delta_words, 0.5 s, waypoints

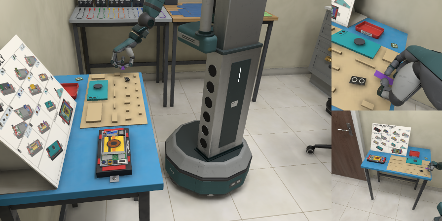R -176 505 1155, 5 92 -40, -99 1 -10, 2, tips 18 33 107, 18 57 108, 6 44 69. Base. Camera 542, 1 53 85, 100 -3 0

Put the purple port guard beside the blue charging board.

R left 98 up 4 away 11 cw 6 close 2t500501498i500498499m500500500 B500500500
